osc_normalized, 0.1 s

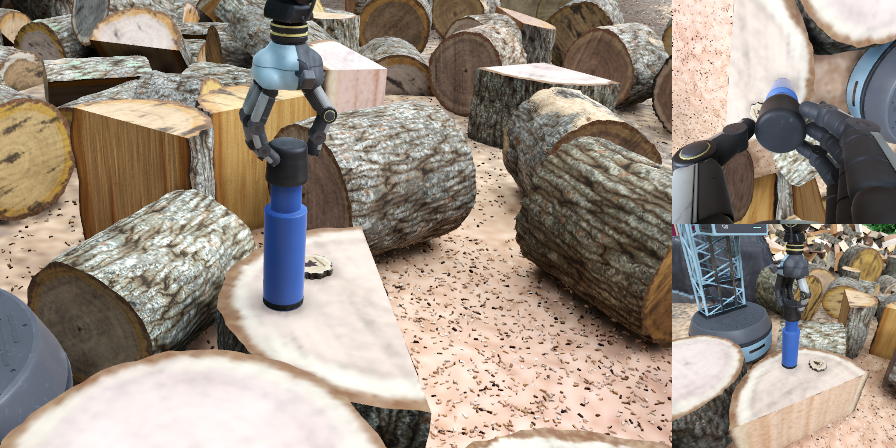R 681 -105 612, 0 0 -100, -99 15 0, 66, tips 0 -50 175, 30 28 178, 0 40 178, -30 28 178. Camera 187 -1150 1026, 45 78 -43, 88 -47 6

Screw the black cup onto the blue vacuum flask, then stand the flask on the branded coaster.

[-0.003, 0.003, -0.056, 0.000, 0.000, 0.000, 0.33, 0.000, 0.000, 0.000, 0.000, 0.000, 0.000, 0.000, 0.000, 0.000, 0.000, 0.000, 0.000]
